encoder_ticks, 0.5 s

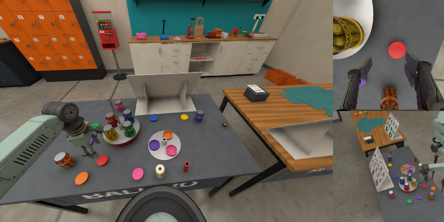R joints -101 95 83 114 82 93 71, 549 306 855, 1 -3 -100, -99 -10 -1, 68. Torso joints 618. Base. Camera 239 -9 1354, 73 -8 -68, -11 -99 0
894,3127,2998,3343,2976,3107,2858,68,618,0,0,2048

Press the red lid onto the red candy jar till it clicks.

848,3102,3044,3421,3032,3076,2845,68,618,0,0,2048
